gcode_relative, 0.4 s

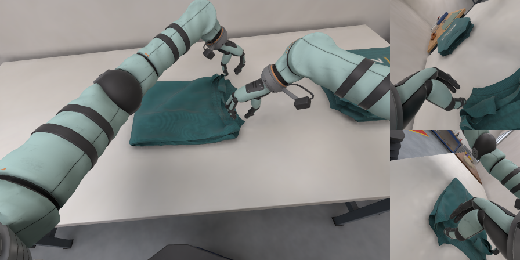R 534 33 869, -1 6 -100, -19 98 6, 21, tips 13 22 104, 18 56 105, 4 56 105. L 711 92 869, 0 0 -100, -52 86 0, 21, tips 13 -22 104, 17 -56 105, 4 -56 105. Base. Head 18 42. Camera 190 26 1270, 53 23 -81, 30 -95 -7

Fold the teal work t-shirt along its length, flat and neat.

T1 G91 G1 X-2.0 Y10.8 Z0.6 A-0.2 B0.0 C0.0 S21.5
T2 G91 G1 X-1.5 Y5.2 Z4.5 A-1.5 B-0.7 C-0.5 S35.1
T2 M100 (thumb) 0.0 9.1 0.0
T2 M100 (index) 0.0 -10.2 0.0
T2 M100 (middle) 0.0 -8.9 0.1
